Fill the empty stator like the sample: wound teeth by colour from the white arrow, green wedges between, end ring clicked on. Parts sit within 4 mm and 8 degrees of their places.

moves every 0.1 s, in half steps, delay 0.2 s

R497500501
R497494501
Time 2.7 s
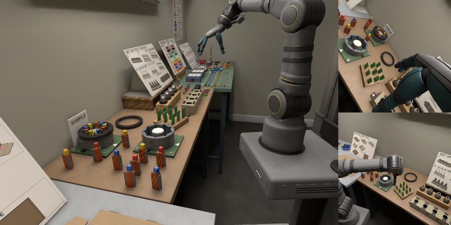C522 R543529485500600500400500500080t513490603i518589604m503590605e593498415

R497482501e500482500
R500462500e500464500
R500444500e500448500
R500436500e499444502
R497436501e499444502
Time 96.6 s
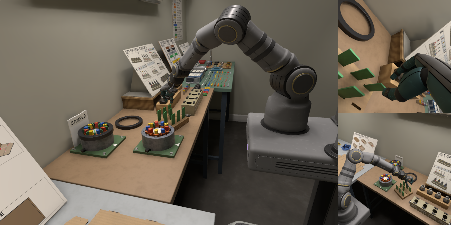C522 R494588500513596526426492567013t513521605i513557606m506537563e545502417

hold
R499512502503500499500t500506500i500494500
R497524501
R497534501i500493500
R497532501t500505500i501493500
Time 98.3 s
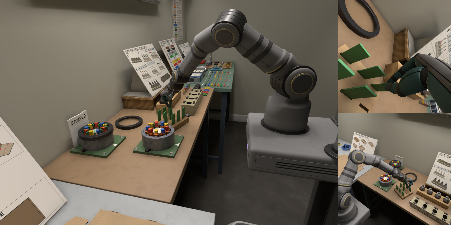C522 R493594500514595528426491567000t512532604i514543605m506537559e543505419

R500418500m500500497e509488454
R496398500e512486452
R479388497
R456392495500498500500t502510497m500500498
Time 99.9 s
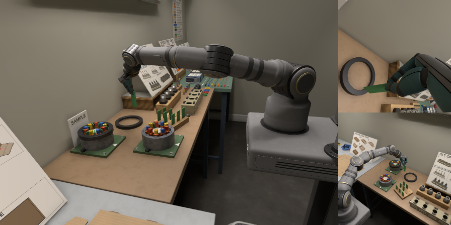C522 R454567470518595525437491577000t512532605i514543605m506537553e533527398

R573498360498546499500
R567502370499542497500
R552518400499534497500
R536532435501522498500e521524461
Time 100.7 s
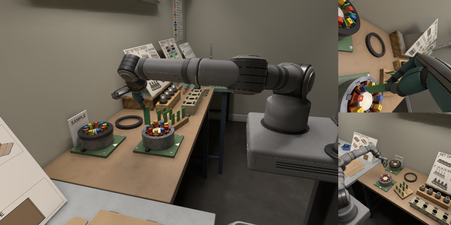C522 R471571434525595518471490595000t512532605i514543605m506537553e544531376

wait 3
R501500503
hold
Rt503511497i501491497m500501499
hold
hold
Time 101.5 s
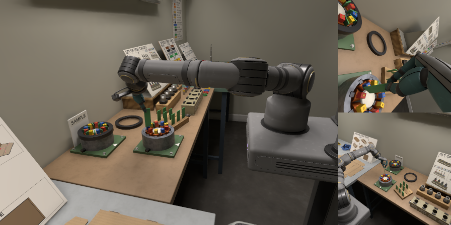C522 R471572434526595517472491595000t512532605i514543605m506537553e544531376

hold
R498516503502502501500
R497532505502504501500
R497544505
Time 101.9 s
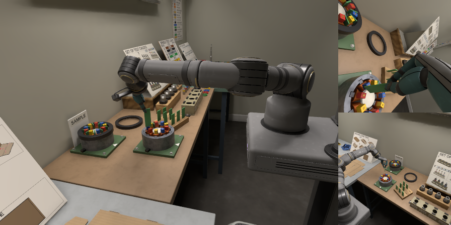C522 R471572434526595517471491595000t513533605i514543606m506538552e544531376

R500544504
R501544503
R502550501
R499560502
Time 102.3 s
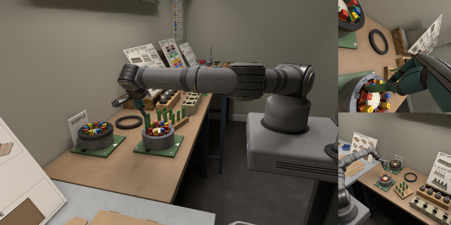C522 R471578434525595517473490596000t513533605i514543606m506538552e543535376

R497560501
R499554502
R499542502
R501526503
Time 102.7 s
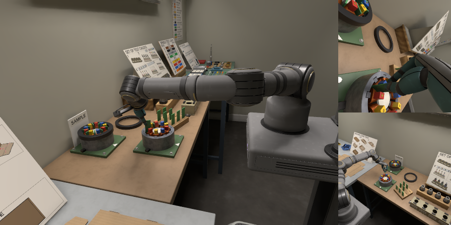C522 R471587434526595517473490596000t513533605i514543606m506538552e542538375

hold
hold
hold
hold
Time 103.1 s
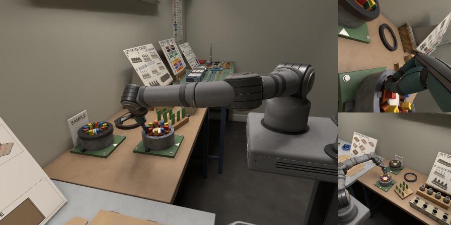C522 R471592434526595517473490596000t513532605i514543605m506538552e542541376

R497498501t501505498i501495498
R496498500t500501500i500501500
R494498499t500499500
R492498498t500499500i499502501
R490494497t501499500i500503501
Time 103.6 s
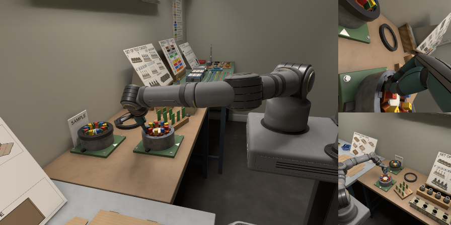C522 R470592434526595517473490596000t513531605i514543605m506538552e542541376

R491486499t501498499i499504500
R497466505t500493499i499509499m500499504
R503448518499498502500t500490499i499512499m500498506e504482498
R516442551496492507500t499493500m500499507
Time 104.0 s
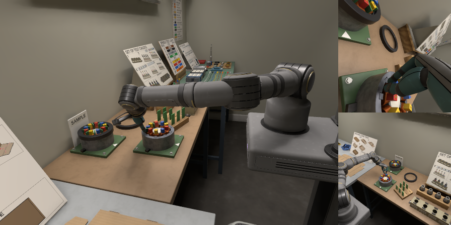C522 R469592433526595517473490596000t513530605i514546606m506538552e541541377

R531448590494486515500t500497500
R545464624491478520500m500500504
R552482644487474522500m500500502
R556494654484468528500m500500502
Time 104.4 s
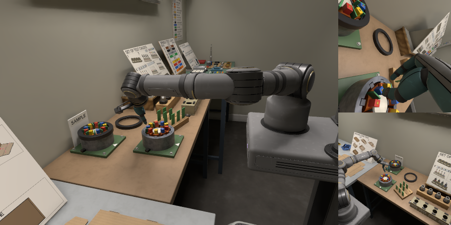C522 R470583440522596516470491595012t513521605i513557605m506536559e542536376

R555500658479464532500e505364598
R555502651475462534500e516342651
R552502640473460533500e535346697
R547500630472460532500e548378714
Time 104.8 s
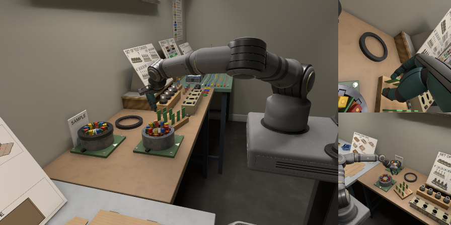C522 R479582464505600509455494589013t513522604i513558605m506536562e544518383

R542500625471460534500e549430708
R534508611475464531500e532480670
R522526580481472524500
R512536547
